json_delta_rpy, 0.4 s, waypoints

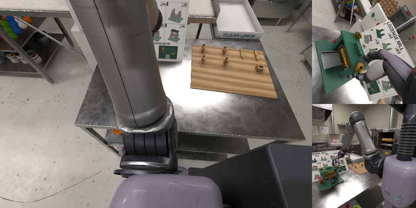R 162 -550 167, 0 0 -100, 52 -85 0, 32, tips 13 17 104, 20 61 105, 5 61 105, -9 34 55. Base. Head -86 60. Camera 54 -69 571, 4 -50 -87, -100 -7 0

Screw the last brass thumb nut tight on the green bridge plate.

{"arm": {"position": {"x": -0.2, "y": 0.0, "z": -0.9}, "rotation": {"roll": 0.1, "pitch": 0.0, "yaw": -11.3}, "grip": 0.12, "thumb": {"thumb_x": 0.0, "thumb_y": 6.5, "thumb_z": -0.5}, "index": {"index_x": -0.5, "index_y": -6.5, "index_z": -0.5}, "middle": {"middle_x": 0.0, "middle_y": -5.6, "middle_z": -0.5}, "ring": {"ring_x": 0.0, "ring_y": -0.4, "ring_z": -0.7}}, "base": {"forward": 1.0, "left": 0.0, "turn_left": 0.0}}
